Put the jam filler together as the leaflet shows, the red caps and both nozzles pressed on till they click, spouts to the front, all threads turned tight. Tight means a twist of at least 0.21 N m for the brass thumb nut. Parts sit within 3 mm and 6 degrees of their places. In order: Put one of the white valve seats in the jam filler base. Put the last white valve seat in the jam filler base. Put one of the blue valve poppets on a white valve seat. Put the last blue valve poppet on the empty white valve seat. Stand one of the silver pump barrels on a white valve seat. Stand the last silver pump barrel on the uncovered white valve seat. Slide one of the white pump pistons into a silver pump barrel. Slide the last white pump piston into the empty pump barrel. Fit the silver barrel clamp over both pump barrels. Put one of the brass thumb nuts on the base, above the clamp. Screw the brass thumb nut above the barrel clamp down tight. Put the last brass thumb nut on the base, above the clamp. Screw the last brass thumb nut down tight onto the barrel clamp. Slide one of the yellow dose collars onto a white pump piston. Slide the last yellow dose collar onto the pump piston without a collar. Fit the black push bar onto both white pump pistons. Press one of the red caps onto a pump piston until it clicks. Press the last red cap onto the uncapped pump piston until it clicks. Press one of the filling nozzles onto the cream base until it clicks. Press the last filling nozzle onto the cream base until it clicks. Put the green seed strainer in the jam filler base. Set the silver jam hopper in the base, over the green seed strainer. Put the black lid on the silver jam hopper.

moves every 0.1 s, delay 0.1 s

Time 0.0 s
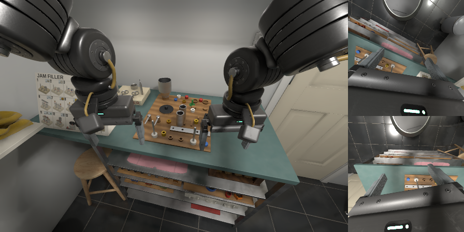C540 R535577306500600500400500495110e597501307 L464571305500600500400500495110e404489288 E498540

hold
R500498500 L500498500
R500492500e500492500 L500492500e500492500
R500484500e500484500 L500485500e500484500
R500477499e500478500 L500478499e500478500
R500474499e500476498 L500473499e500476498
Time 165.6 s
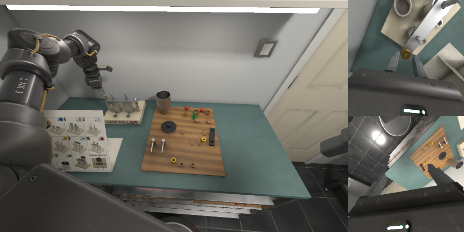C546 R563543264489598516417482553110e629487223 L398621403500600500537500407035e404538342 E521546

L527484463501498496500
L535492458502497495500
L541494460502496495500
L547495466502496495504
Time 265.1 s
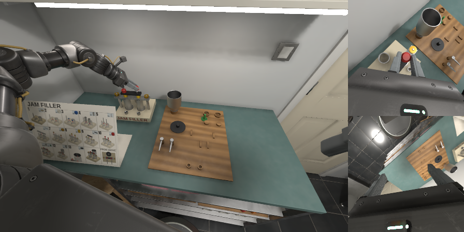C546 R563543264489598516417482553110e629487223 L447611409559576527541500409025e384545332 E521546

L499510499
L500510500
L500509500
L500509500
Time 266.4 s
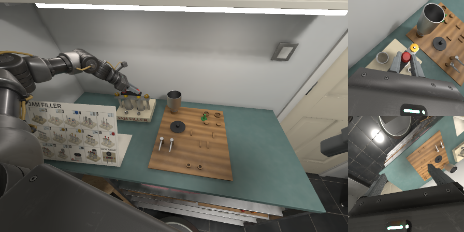C546 R563543264489598516417482553110e629487224 L447617410560575527541501409025e384548333 E521546

L499501500
L500501500499500501510
L500501499500500501508
hold
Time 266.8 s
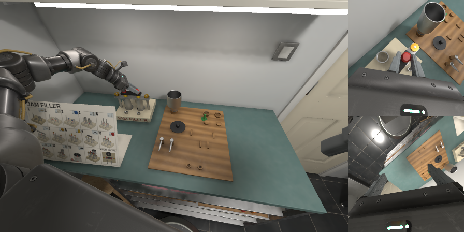C546 R563543264489598516417482553110e629486223 L447617409559577526541500409034e385547332 E521546

L500499500500500500500
L500498500
L500490500
L501482498500498500500
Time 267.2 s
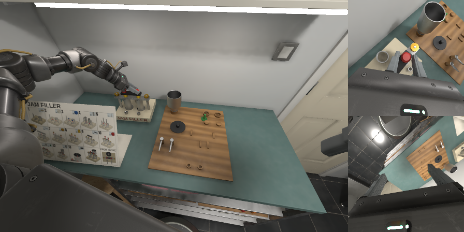C546 R563543264489598516417482553110e629486223 L447617409559577526541500409033e385547332 E521546

L506475492499494502500
L510476484498491504500
L515483478497487505500e494486493
L516496474496484506500
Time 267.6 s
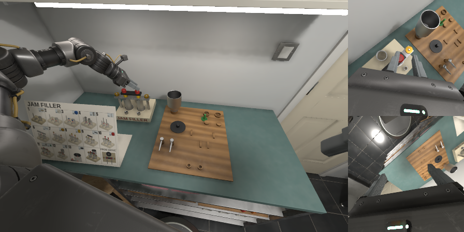C546 R563543264489598516417482553110e629487223 L450607405553579530549500413033e382543330 E521546

L518506473496483506500
L518511473495483506500
L518514472495482506500
L518516471494482506500
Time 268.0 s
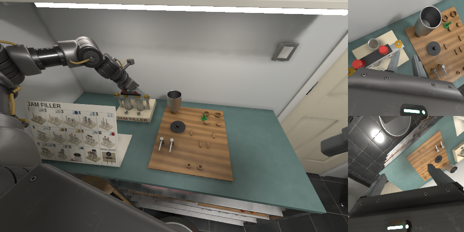C546 R563543264489598516417482553110e629486223 L457610394538585536569500428033e383540330 E521546

L518519471494482505500
L518520471494483504500
L518521471493483504500e533494519
L518521470493482504500e538494520
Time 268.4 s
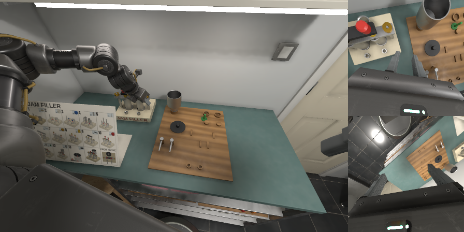C546 R563543264489598516417482553110e629486224 L464617382523590537585500447033e391539336 E521546

L518522470493482504500e541496520
L518523469493482503500
L519523470492482502500
L519524469492482502500
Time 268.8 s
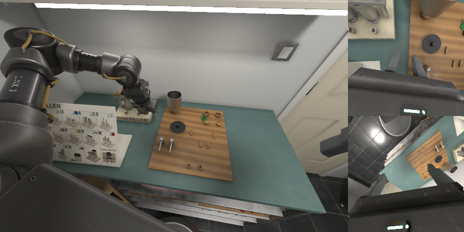C546 R563543264489598516417482553110e629487224 L473628368509595531596500474033e411538345 E521546

L519525469492482502500
L518526469493483501500
L518528471493484500500
L516528474493485500500
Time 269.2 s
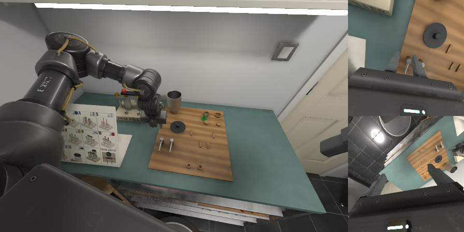C546 R563543264489598516417482553110e629487223 L480637357501597523600500495033e424542349 E521546

L511525481495489500500e523515504
L507520489497494500500
L503511496499497500500
hold
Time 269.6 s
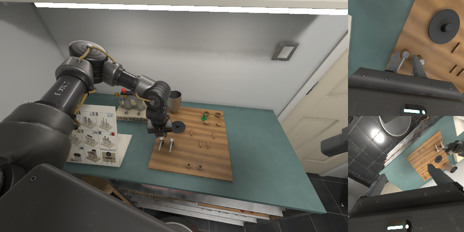C546 R563543264489598516417482553110e629486223 L484647350498599517600500509033e434548351 E521546

hold
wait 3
L499499500
hold
hold
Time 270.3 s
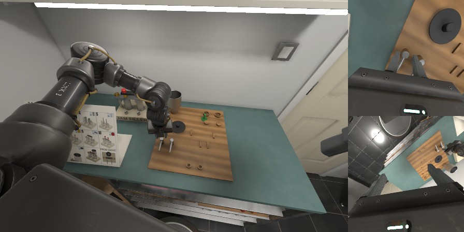C546 R563543264489598516417482553110e629487223 L484647350498599517600500509033e434549351 E521546

hold
L500510499
L500519499
L500523499
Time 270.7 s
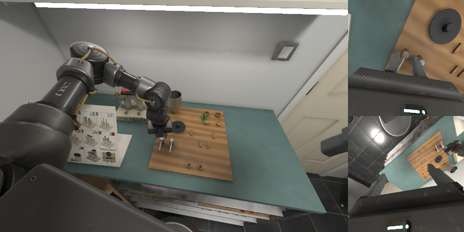C546 R563543264489598516417482553110e629487224 L484649350498599517600500509033e435552352 E521546

L500518500
L500511500
hold
hold
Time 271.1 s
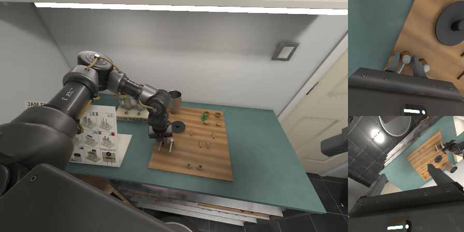C546 R563543264489598516417482553110e629486223 L484656350498599517600500510033e435556351 E521546

L500499500500500500479
hold
L500500500
hold
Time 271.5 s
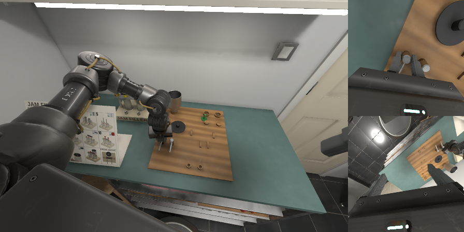C546 R563543264489598516417482553110e629487223 L484656350498599517600500509022e435556352 E521546

hold
hold
L500490500
L500480502
L501474511
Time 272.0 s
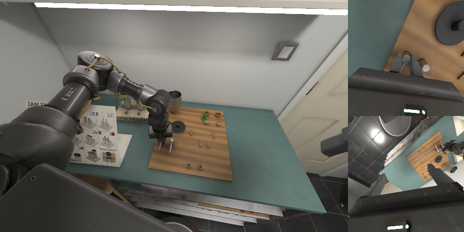C546 R563543264489598516417482553110e629486223 L484654350498599517600500509021e435555352 E521546

L501475522
L498480538
L493487549e488488498
L484491553500499499500e484490497
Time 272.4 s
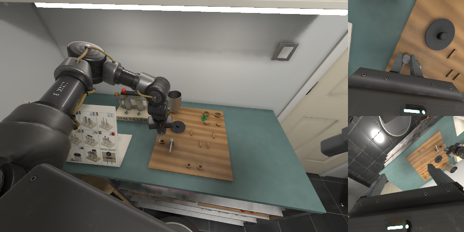C546 R563543264489598516417482553110e629487224 L484645359498599517600501509021e432548351 E521546

L475491550e481494497
L464490542e473495495
L457489534501499500500
L451490525
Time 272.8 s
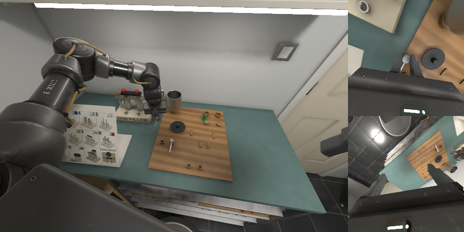C546 R563543264489598516417482553110e629487223 L474641378498599516599500510021e424545350 E521546

L448489520
L445491516500499500500
L445492514
L446494514e468497486
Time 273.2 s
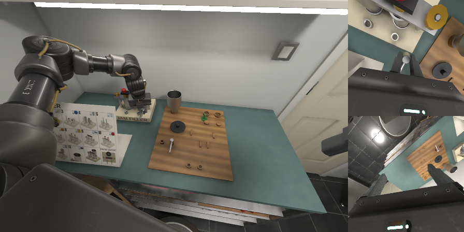C546 R563543264489598516417482553110e629486223 L453637388498599517599500512021e408543345 E521546

L447497516500499501500e475498488
L452503518e482501491
L461508518
L476513513
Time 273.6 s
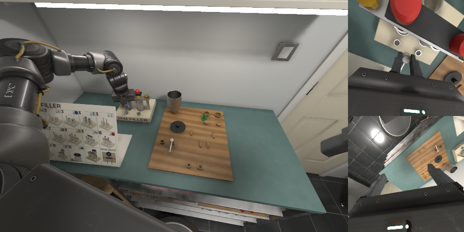C546 R563543264489598516417482553110e629487224 L432636394498599516599500513021e397543340 E521546

L488516507
L497512503
hold
hold
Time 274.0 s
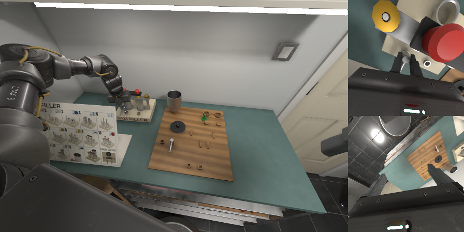C546 R563543264489598516417482553110e629487223 L425642398498599516599500513021e397547340 E521546

hold
hold
L500502499500499500500
L500505498500498500500
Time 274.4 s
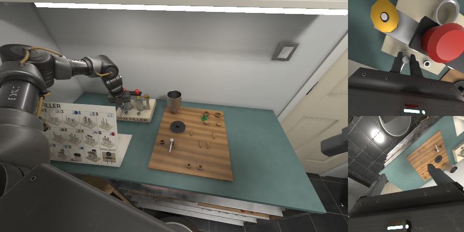C546 R563543264489598516417482553110e629487223 L425642398498599517599500513021e397547340 E521546

L500507498
L500508499
L500508500
L499508500
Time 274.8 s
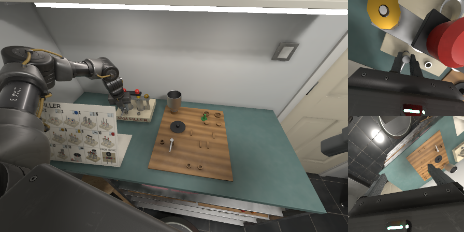C546 R563543264489598516417482553110e629486223 L425644398497599517599500514021e397548340 E521546

L499509500
L499510500
L499511500
L499512500
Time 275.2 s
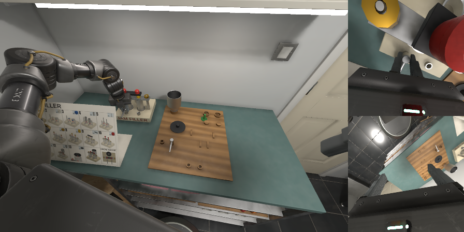C546 R563543264489598516417482553110e628487224 L425646398497598518599500514021e397549341 E521546

hold
L499508499499500500500
L499505499
L499502499
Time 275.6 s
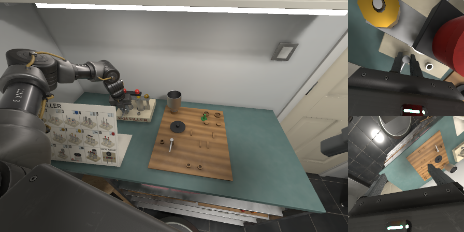C546 R563543264489598516417482553110e628487224 L425647398497598517599500514021e397550341 E521546

L499500500
L500498500
hold
hold
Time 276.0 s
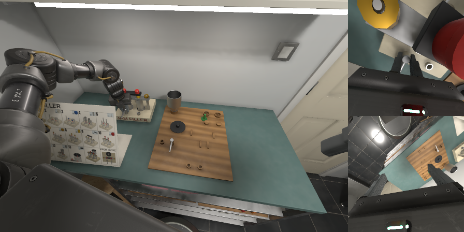C546 R563543264489598516417482553110e629486223 L425646398498599517599500514021e397549340 E521546

L500499500
L500500499500500500510
L500500499500500500508
hold
hold
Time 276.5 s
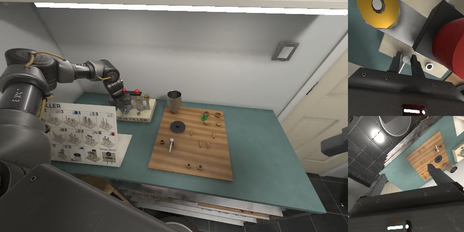C546 R563543264489598516417482553110e629486223 L425646397497599516599500514029e397550340 E521546

L500498500
L500490500
L501480500
L504468500
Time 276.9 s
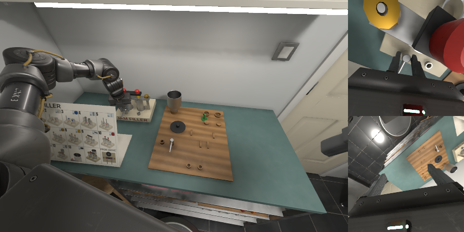C546 R563543264489598516417482553110e629486223 L425644397498599516599500514029e397549340 E521546

L510461499
L524461496
L537469492e517481506
L546484487500501500500e521485508
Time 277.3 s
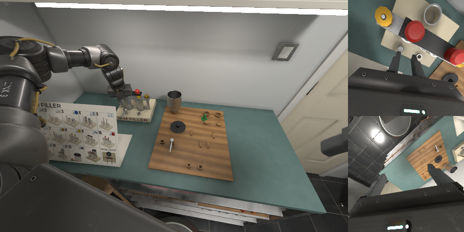C546 R563543264490598516417482553110e629487224 L432629397498599517599500514029e397542340 E521546

L550497482
L551507476499501500500
L548511472499501500504
L545513468
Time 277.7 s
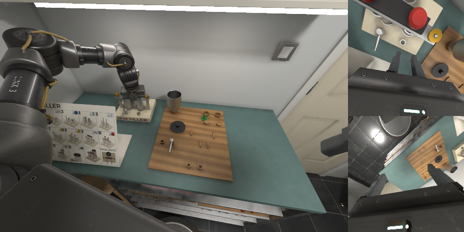C546 R563543264489598516417482553110e629486223 L452628388498599516599500513029e406538343 E521546

L542512466500501500500
L541513462e524503508
L540512461500501499500e528503508
L540512461
